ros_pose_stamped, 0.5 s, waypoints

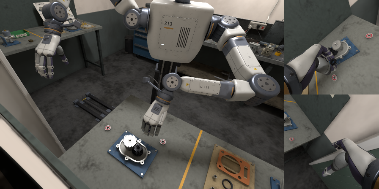R 389 -489 270, 0 0 -100, 100 0 0, 96, tips 15 -12 123, 21 106 124, 4 106 125, -13 107 122, -28 104 102. L 488 -54 106, -1 0 -100, -92 39 1, 23, tips 15 -28 124, 21 -66 125, 4 -66 125, -13 -61 122, -28 -62 109. Base. Camera 843 -54 607, -74 -9 -66, -18 98 7
right_pose: {position: {x: 0.3891, y: -0.4889, z: 0.2702}, orientation: {x: 0.707, y: 0.707, z: 0.000, w: 0.001}}
right_gripper: {position: 0.0960}
right_thumb: {thumb_x: 0.0149, thumb_y: -0.0120, thumb_z: 0.1231}
right_index: {index_x: 0.0211, index_y: 0.1056, index_z: 0.1242}
right_middle: {middle_x: 0.0039, middle_y: 0.1063, middle_z: 0.1253}
right_ring: {ring_x: -0.0126, ring_y: 0.1067, ring_z: 0.1216}
right_little: {little_x: -0.0281, little_y: 0.1044, little_z: 0.1022}
left_pose: {position: {x: 0.4879, y: -0.0539, z: 0.1059}, orientation: {x: 0.550, y: -0.835, z: -0.003, w: 0.002}}
left_gripper: {position: 0.0234}
left_thumb: {thumb_x: 0.0153, thumb_y: -0.0276, thumb_z: 0.1240}
left_index: {index_x: 0.0210, index_y: -0.0664, index_z: 0.1255}
left_middle: {middle_x: 0.0037, middle_y: -0.0656, middle_z: 0.1254}
left_ring: {ring_x: -0.0130, ring_y: -0.0607, ring_z: 0.1216}
left_little: {little_x: -0.0279, little_y: -0.0624, little_z: 0.1094}
base: {forward: 0.0000, left: 0.0000, turn_left: 0.000}

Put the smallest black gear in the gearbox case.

right_pose: {position: {x: 0.3892, y: -0.4889, z: 0.2705}, orientation: {x: 0.707, y: 0.707, z: 0.000, w: 0.000}}
left_pose: {position: {x: 0.5632, y: -0.0847, z: 0.1144}, orientation: {x: 0.542, y: -0.840, z: 0.001, w: 0.001}}
left_gripper: {position: 0.0084}
left_thumb: {thumb_x: 0.0162, thumb_y: -0.0365, thumb_z: 0.1217}
left_index: {index_x: 0.0212, index_y: -0.0604, index_z: 0.1245}
left_middle: {middle_x: 0.0040, middle_y: -0.0624, middle_z: 0.1243}
left_little: {little_x: -0.0278, little_y: -0.0630, little_z: 0.1094}
base: {forward: 0.0000, left: -0.0001, turn_left: 0.000}
